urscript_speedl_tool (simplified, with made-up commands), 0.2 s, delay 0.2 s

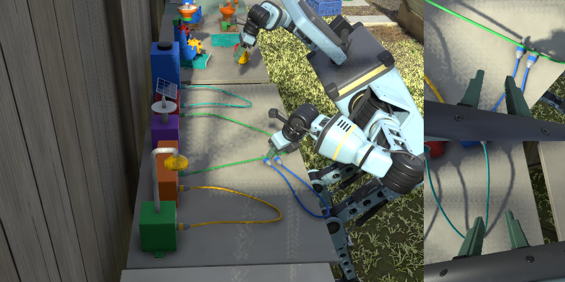R 107 812 1957, -43 90 -3, -5 1 100, 32. L 205 870 1286, -30 86 41, 80 0 60, 32. Base. Camera 1802, 0 54 84, 100 0 0

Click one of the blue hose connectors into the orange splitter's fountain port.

right: speedl(in_tool([0.000, 0.000, 0.000, 0.00, 0.00, 0.00]), a=5)
right: rq_move(180)
left: speedl(in_tool([0.000, 0.000, 0.000, 0.00, 0.00, 0.00]), a=5)
left: rq_move(180)
set_base([-0.035, -0.111, 0.01])
